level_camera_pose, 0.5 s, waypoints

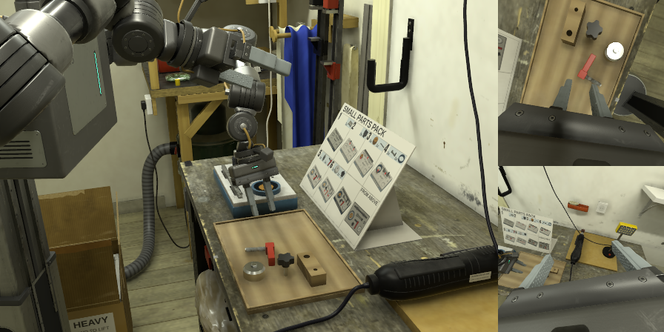R 14 188 842, 84 43 32, 48 -34 -81, 110. L 10 597 1182, 22 93 -29, -93 11 -34, 34. Camera 722, -2 38 93, 100 4 0
R503547461584543532548466419110 L503649545522593471407511466034

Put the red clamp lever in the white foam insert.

L505661534504592461400501494034
